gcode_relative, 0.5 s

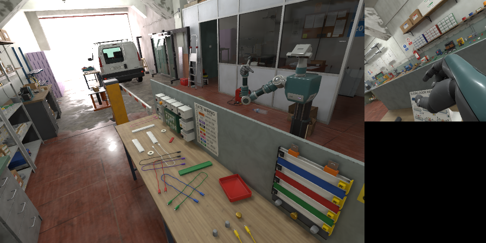R 373 -245 1426, 20 96 -17, 94 -14 32, 18, tips 15 24 125, 15 71 126, 7 44 74, -10 40 66, -22 39 59. Base. Camera 1619 817 1763, -41 -80 -44, -86 50 -11

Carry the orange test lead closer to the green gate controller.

G91 G1 X26.9 Y-14.2 Z-127.8 A-23.9 B8.3 C-3.2 S17.9
